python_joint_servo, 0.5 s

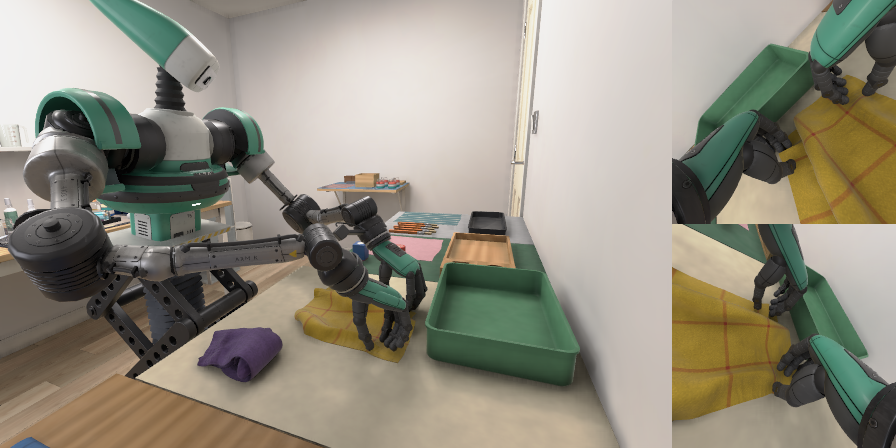R joints 59 37 -61 83 69 -53 -15, 581 -104 15, 1 0 -100, 64 77 1, 16, tips 15 31 124, 21 63 125, 4 61 125, -13 60 121, -28 63 109. L joints 43 15 -42 87 17 -70 29, 588 36 16, 1 -3 -100, -98 22 -2, 18, tips 14 -28 125, 21 -61 126, 4 -62 126, -12 -64 121, -28 -66 109. Torso joints 236. Base. Camera 736 -624 352, -39 89 -22, 92 39 -4
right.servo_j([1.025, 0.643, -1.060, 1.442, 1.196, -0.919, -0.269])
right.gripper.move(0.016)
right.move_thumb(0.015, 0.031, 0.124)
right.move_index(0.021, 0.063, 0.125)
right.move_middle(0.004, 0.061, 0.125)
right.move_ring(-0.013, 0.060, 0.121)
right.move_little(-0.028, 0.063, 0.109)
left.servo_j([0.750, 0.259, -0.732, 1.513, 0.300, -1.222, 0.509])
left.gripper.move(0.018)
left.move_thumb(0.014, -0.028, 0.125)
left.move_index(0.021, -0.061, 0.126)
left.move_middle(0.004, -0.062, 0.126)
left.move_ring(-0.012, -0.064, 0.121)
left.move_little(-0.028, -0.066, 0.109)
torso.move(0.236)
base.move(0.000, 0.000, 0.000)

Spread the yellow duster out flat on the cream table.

right.servo_j([1.019, 0.643, -1.060, 1.433, 1.199, -0.911, -0.278])
right.gripper.move(0.000)
right.move_thumb(0.015, 0.040, 0.125)
right.move_index(0.021, 0.055, 0.125)
right.move_middle(0.004, 0.052, 0.125)
right.move_ring(-0.013, 0.051, 0.122)
right.move_little(-0.028, 0.053, 0.109)
left.servo_j([0.749, 0.257, -0.733, 1.503, 0.299, -1.212, 0.508])
left.gripper.move(0.000)
left.move_thumb(0.015, -0.039, 0.125)
left.move_index(0.021, -0.047, 0.125)
left.move_middle(0.004, -0.050, 0.126)
left.move_ring(-0.012, -0.054, 0.122)
left.move_little(-0.028, -0.056, 0.109)
